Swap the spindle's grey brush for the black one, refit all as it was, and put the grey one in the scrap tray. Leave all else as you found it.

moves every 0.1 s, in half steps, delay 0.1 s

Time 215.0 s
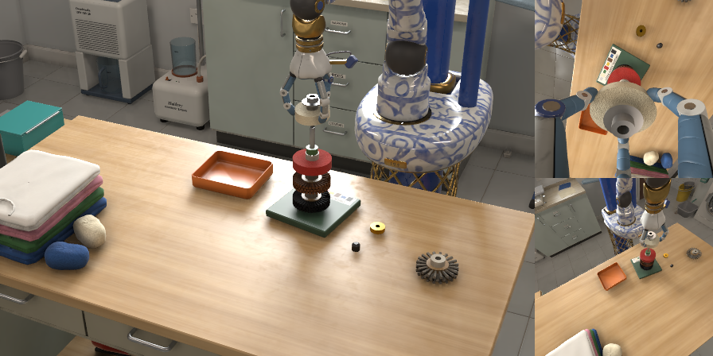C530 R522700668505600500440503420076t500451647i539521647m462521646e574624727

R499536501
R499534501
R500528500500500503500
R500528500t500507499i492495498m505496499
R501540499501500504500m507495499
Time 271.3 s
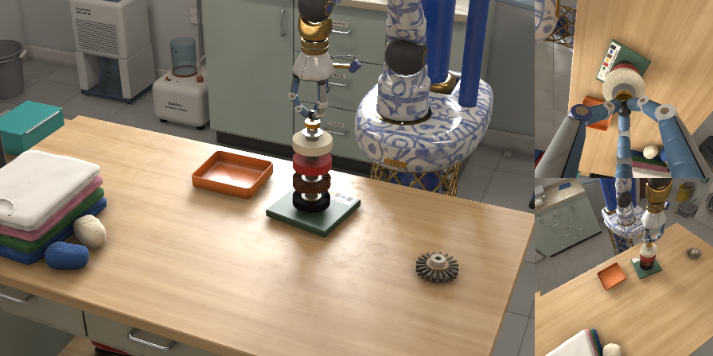C530 R522701669499600500439500421012t500487646i513506646m487508646e573623730

R500516500t500531478
R500520500i462480465
R499514499t500529479i462488468m534474465
Ri468495474m530472469
hold
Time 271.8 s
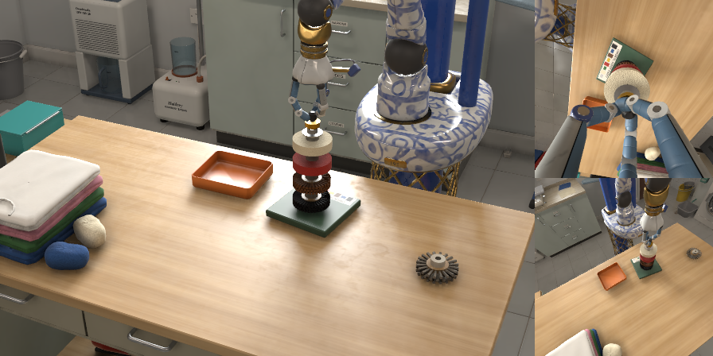C530 R521704670499600500439500421007t500493642i507490640m497516642e572623730

Rm525471472
hold
Rm521471474
Rt500522485i472498479m519475478
R509504489t500510495i488498493m509490493
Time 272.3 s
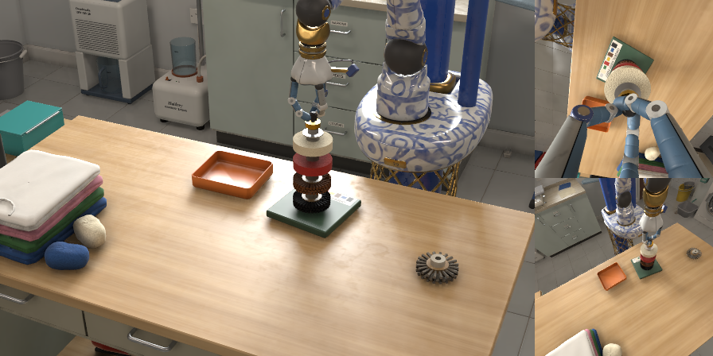C530 R521704670499600500439500421009t500493643i509488639m502515640e572623730

R509498489t500499500i500501500m499500500
hold
R506498492t500498500i502503501m498500500
R503488497t500498499i501503500m499500499
R499474501t500497500i504505501m497500500
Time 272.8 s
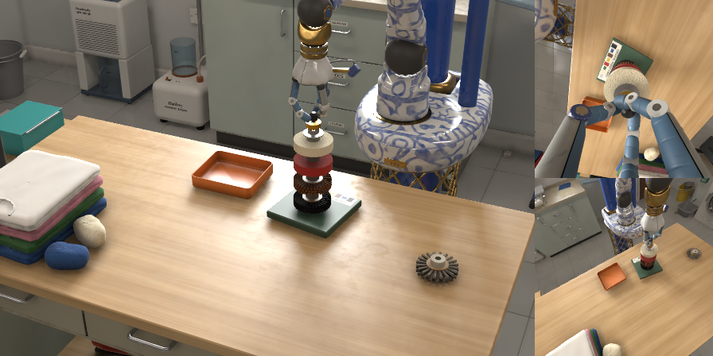C530 R522703669499600500439500421014t500490644i511488639m499518642e572623730

R497466506t500489501i511513504m489502502
R496466507t500489503i512521507m483498505
R497476506i512521506m482498504
Rt500497502i503513504m489494503
Rt500498501i499504501m497496501
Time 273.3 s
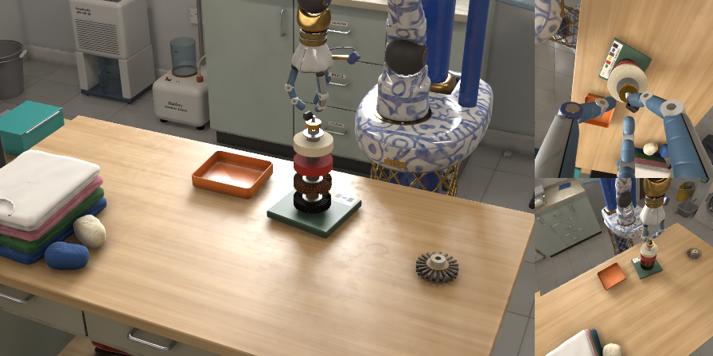C530 R521696670499600500439500421031t500478646i523508645m483517645e573622732

Rt500501500i498501500m499497500
Rt500505500i495498500m504497500
hold
Rt500504500i495498500m504498500
Rt500505500i495497500m504497500
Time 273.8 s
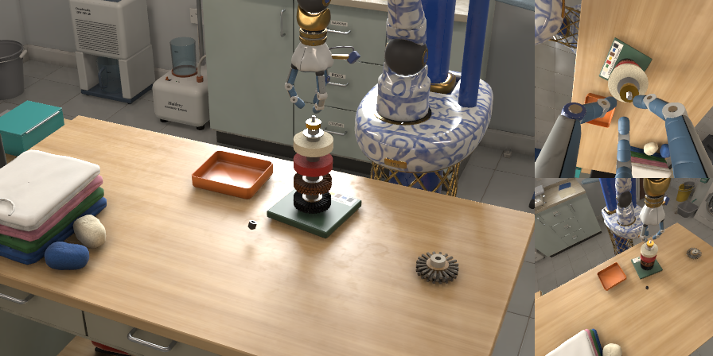C530 R521696670499600500439500421027t500481646i520511647m481511647e573622732

Ri495497500m504497500
Rt500504500i495497500m504497500
Rt500505500i495497500m504498500
Ri495497500m504498500
Rt500505500i495497500m504498500
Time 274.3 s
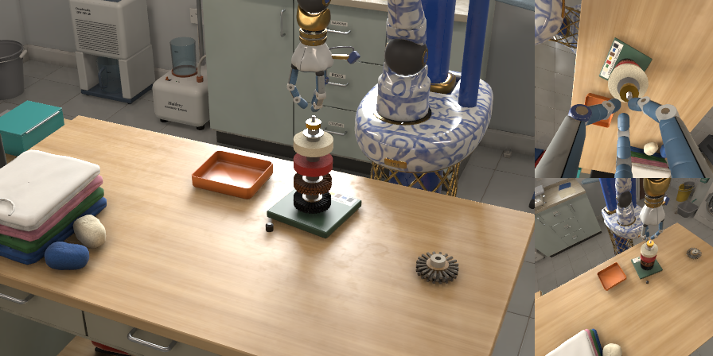C530 R521696670499600500439500421013t500487646i513508647m486508647e573622732

Rt500505500i495497500m505498500
Rt500505500i495497499m505497500
Rt500504500i495497499m505497500
Rm505497500
Rt500503499i496497498m504498498
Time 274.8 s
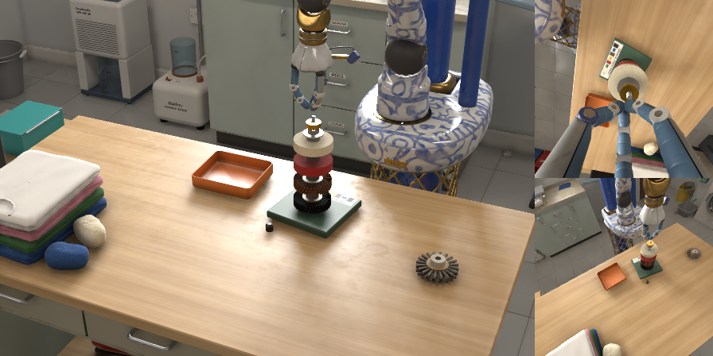C530 R521696670499600500439500421000t500493647i507505647m492505647e573622732

Rt500506497i493496496m506496496
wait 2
R490498493500506500500t500504498i495496497m504497497
R478498483500514500500t500495500i502501499m497501499
R465498472500524500500t500484500i513507500m488507500
R455496465500532500500t500480499i517509499m484509500
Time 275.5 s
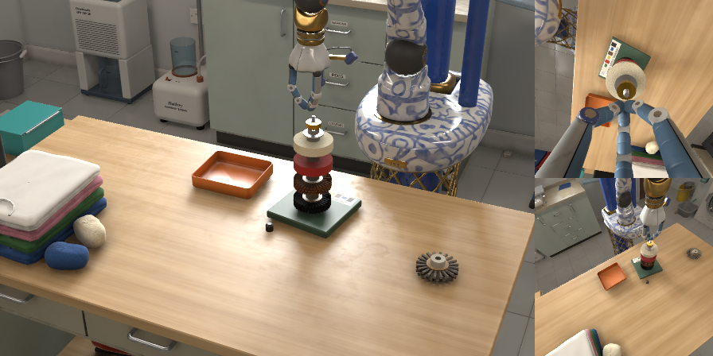C530 R519696669499600500435500424000t500493647i507504647m492505647e572623730

R450494459500536500500t500484499i515508500m486508500
R447496456500538500500
R447496456499538501500
R450498459499538501500
R455510465499536501500
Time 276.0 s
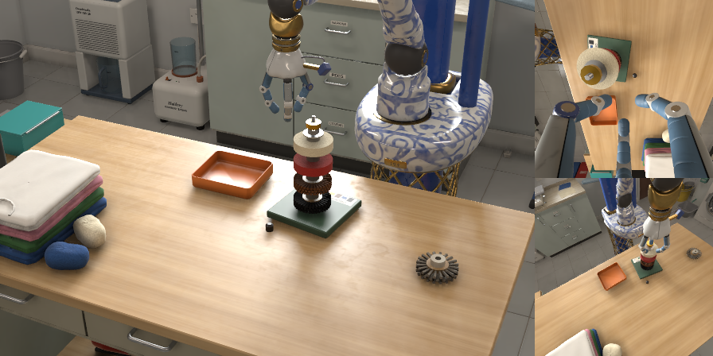C530 R505694658500600501414501449039t500472646i524514647m476514646e562632716

R462528470499536501500
R476560481499538501500
R490588493499538501500
R497602500499536501500
R500606500499534501500
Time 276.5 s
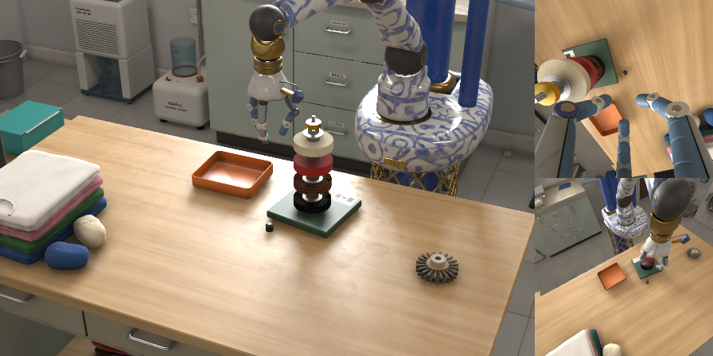C530 R497707652500600501402500482040t500472646i524514647m476514646e556640707

R501606501499530501500
R501604501499522501500
R501598501499512501500e496526473
R500590500500504500500
R500586500
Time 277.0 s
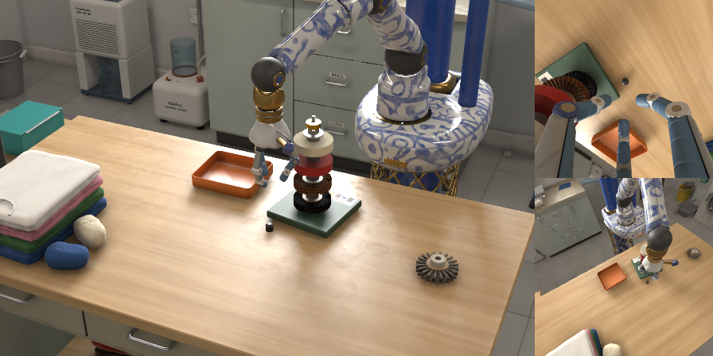C530 R497735652500600500400500506040t500472646i524514647m476514646e555645701

R500582503
R501566501
R501544499
R500522500
R500506500
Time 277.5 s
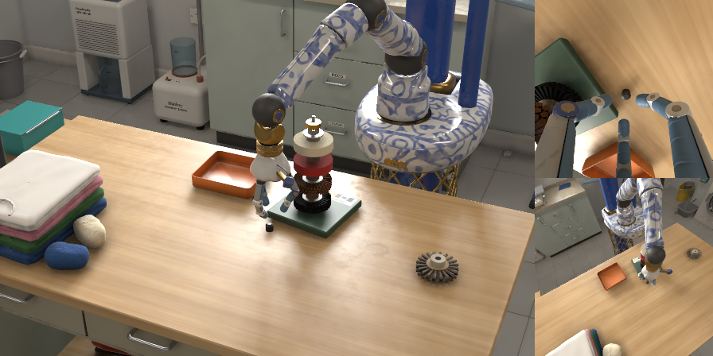C530 R497755652500600500400500507040t500472646i524514647m476514646e552652696

hold
hold
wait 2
R496510501i498499499m501500500
R490522501t500504499i494497498m505497498
R492530500t500501500i498499500m501499500
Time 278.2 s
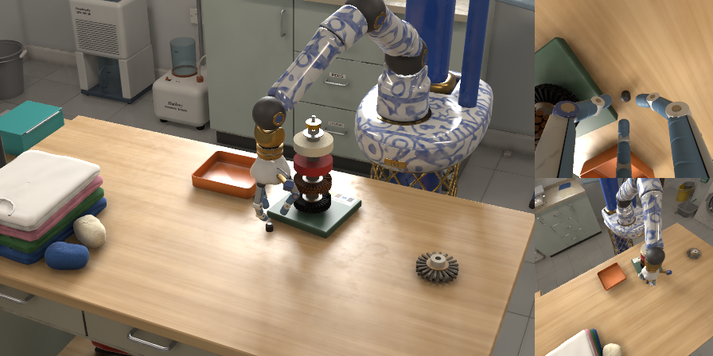C530 R497756652500600500400500507040t500472646i524514647m476514646e551653696

R494534500t500501500i498499500m502499500
R499534501t500504499i495497498m505497498
R499528501t500503501i499499501m502499501
R500518500t500503501i498499501m502499501
R500508500t500503501i498499501m501499501
